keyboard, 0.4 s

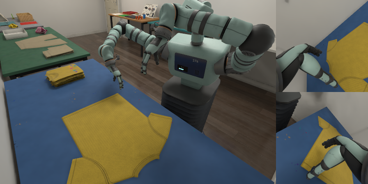R -124 490 794, 0 100 0, 57 0 -82, 81, tips 13 -10 103, 18 89 104, 3 90 105. L 52 260 548, 0 100 0, 62 0 78, 81, tips 13 10 103, 18 -89 104, 3 -89 105. Base. Camera 582, 0 57 82, 100 0 0

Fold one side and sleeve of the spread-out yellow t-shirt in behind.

R> d1 f5 s1 x6 thumb 0 8 2 index 0 -7 1 middle 0 -5 0 L> d16 f31 w2 e1 x4 thumb 0 -7 2 index 0 6 2 middle 0 4 0
